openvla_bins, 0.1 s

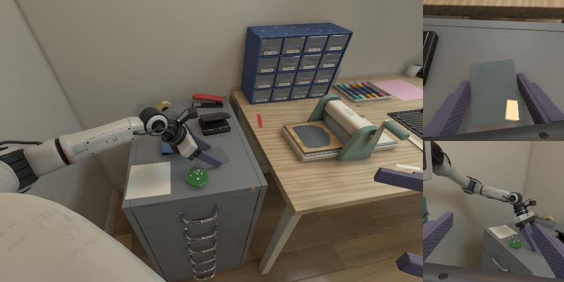R 249 95 275, -92 -20 33, 38 -57 73, 128. L 2 48 715, 59 38 71, 43 60 -67, 75. Camera 533, 0 -74 -67

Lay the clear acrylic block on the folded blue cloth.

128 128 128 128 128 128 255 126 121 123 128 126 126 130
